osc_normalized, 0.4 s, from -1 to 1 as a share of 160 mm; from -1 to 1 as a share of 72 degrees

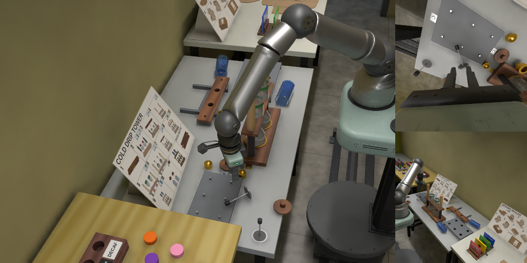R 444 426 150, -5 -3 -100, 53 -85 0, 24. Camera 178 1348 1217, 28 -69 -67, -95 -30 -8

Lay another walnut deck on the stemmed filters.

[0.152, 0.187, -0.385, -0.017, 0.023, 0.155, 0.56]
